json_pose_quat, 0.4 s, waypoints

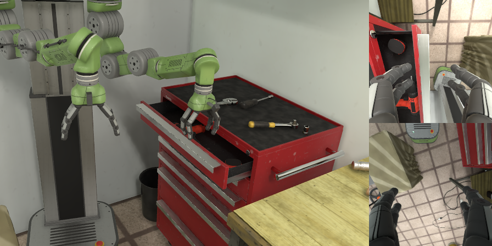R 646 96 271, 0 0 -100, 0 100 0, 126, tips 18 -74 147, 18 74 147, -18 74 147, -18 -74 147. L 536 474 180, 0 -1 -100, 24 -97 0, 79, tips 18 48 147, 18 -47 147, -18 -47 147, -18 47 147. Camera 1653 55 786, -86 28 -44, 28 96 6
{"right": {"position": [0.646, 0.096, 0.271], "rotation": [0.000, 0.000, -1.000, 0.000], "gripper": 0.126, "thumb": [0.018, -0.074, 0.147], "index": [0.018, 0.074, 0.147], "middle": [-0.018, 0.074, 0.147], "ring": [-0.018, -0.074, 0.147]}, "left": {"position": [0.536, 0.474, 0.180], "rotation": [0.003, 0.992, 0.122, -0.001], "gripper": 0.079, "thumb": [0.018, 0.048, 0.147], "index": [0.018, -0.047, 0.147], "middle": [-0.018, -0.047, 0.147], "ring": [-0.018, 0.047, 0.147]}}

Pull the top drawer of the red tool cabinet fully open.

{"right": {"position": [0.646, 0.095, 0.271]}, "left": {"position": [0.533, 0.504, 0.135], "rotation": [-0.001, 0.991, 0.135, 0.000], "gripper": 0.081, "index": [0.018, -0.048, 0.146], "middle": [-0.018, -0.048, 0.146], "ring": [-0.018, 0.048, 0.146]}}
